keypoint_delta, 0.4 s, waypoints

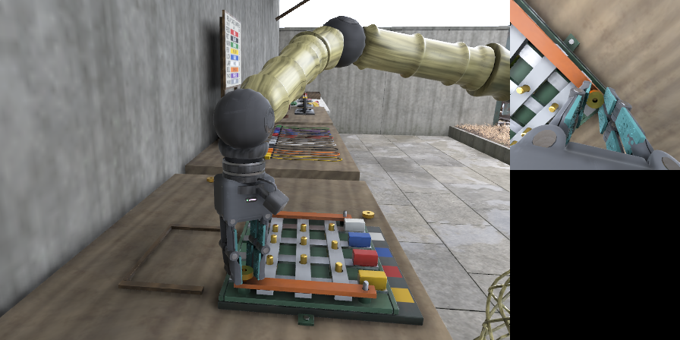R -16 301 538, 0 100 -1, -92 0 -40, 25. Base. Camera 373, 0 26 97, 100 -1 0

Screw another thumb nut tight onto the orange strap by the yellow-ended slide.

R499499500478500474525501527 B500500500
